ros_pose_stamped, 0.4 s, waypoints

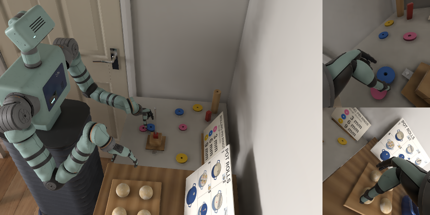R 426 -191 242, 0 0 -100, 100 0 0, 81, tips 13 -10 103, 18 89 104, 3 90 105. L 437 236 46, 30 -17 -94, -25 -96 9, 46, tips 13 1 105, 13 -79 106, 5 -37 62. Base. Camera 712 -899 1262, -13 71 -69, 98 18 0
right_pose: {position: {x: 0.4264, y: -0.1906, z: 0.2417}, orientation: {x: -0.707, y: -0.707, z: 0.001, w: 0.001}}
right_gripper: {position: 0.0806}
right_thumb: {thumb_x: 0.0126, thumb_y: -0.0103, thumb_z: 0.1033}
right_index: {index_x: 0.0178, index_y: 0.0890, index_z: 0.1043}
right_middle: {middle_x: 0.0034, middle_y: 0.0896, middle_z: 0.1053}
left_pose: {position: {x: 0.4369, y: 0.2355, z: 0.0461}, orientation: {x: 0.978, y: -0.116, z: 0.160, w: 0.067}}
left_gripper: {position: 0.0463}
left_thumb: {thumb_x: 0.0126, thumb_y: 0.0011, thumb_z: 0.1048}
left_index: {index_x: 0.0128, index_y: -0.0790, index_z: 0.1058}
left_middle: {middle_x: 0.0050, middle_y: -0.0367, middle_z: 0.0622}
base: {forward: 0.0000, left: 0.0000, turn_left: 0.000}

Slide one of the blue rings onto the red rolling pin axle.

right_pose: {position: {x: 0.4268, y: -0.1905, z: 0.2419}, orientation: {x: -0.707, y: -0.707, z: 0.000, w: 0.000}}
left_pose: {position: {x: 0.4455, y: 0.2331, z: 0.0221}, orientation: {x: 0.978, y: -0.116, z: 0.160, w: 0.067}}
left_gripper: {position: 0.0462}
left_thumb: {thumb_x: 0.0126, thumb_y: 0.0010, thumb_z: 0.1048}
left_index: {index_x: 0.0128, index_y: -0.0792, index_z: 0.1058}
left_middle: {middle_x: 0.0050, middle_y: -0.0366, middle_z: 0.0622}
base: {forward: -0.0002, left: -0.0002, turn_left: -0.001}
